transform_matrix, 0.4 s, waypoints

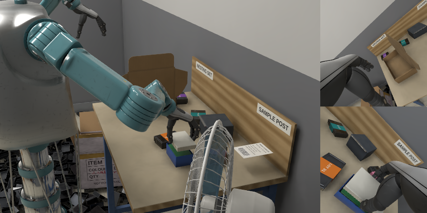R 446 -302 90, 1 0 -100, 95 -30 1, 66, tips 15 7 124, 21 88 125, 4 89 125. L 383 273 373, 0 0 -100, -99 14 0, 96, tips 15 12 123, 21 -106 124, 4 -106 125. Base. Camera -270 -1186 713, 53 75 -40, 82 -58 0
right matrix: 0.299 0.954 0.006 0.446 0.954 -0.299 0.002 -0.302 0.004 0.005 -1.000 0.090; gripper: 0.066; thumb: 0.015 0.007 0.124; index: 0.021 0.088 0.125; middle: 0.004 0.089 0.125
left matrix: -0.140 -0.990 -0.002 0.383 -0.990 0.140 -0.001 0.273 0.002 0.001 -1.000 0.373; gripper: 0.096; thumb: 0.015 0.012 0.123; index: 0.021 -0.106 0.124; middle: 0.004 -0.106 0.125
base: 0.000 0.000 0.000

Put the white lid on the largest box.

right matrix: 0.282 0.958 -0.046 0.447 0.957 -0.278 0.080 -0.301 0.064 -0.067 -0.996 0.079; gripper: 0.051; thumb: 0.016 0.037 0.120; index: 0.021 0.069 0.124; middle: 0.004 0.079 0.124
